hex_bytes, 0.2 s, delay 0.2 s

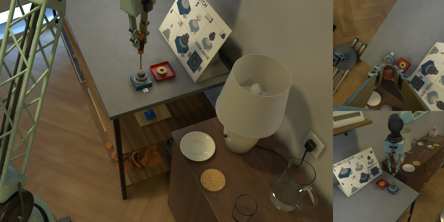R -71 1006 1172, 2 100 -1, 63 0 78, 32. Camera 1266, 3 78 62, 100 -4 0

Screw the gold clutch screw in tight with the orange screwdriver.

8037EA8087EE7FE417FFF
